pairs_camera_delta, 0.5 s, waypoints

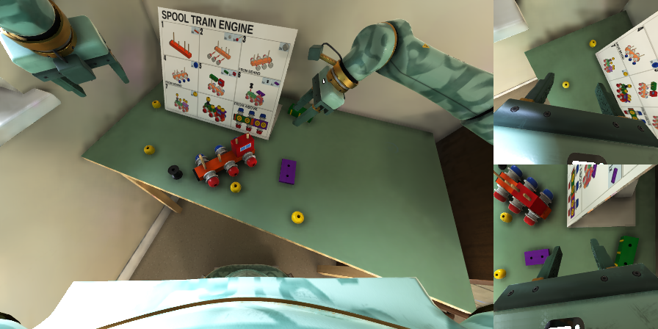R 149 -148 480, -50 37 79, 16 -85 50, 54. L -309 -173 350, -25 7 96, 85 -45 26, 78. Base. Camera 447, 0 -51 -86

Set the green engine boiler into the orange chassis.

R: position x=+58 y=-69 z=+100 rotation rx=+0.2 ry=+12.4 rz=+21.4 | L: position x=+0 y=+0 z=+0 rotation rx=-0.1 ry=+0.0 rz=+0.0 | base forward=+0 left=+0 turn_left=+0.0
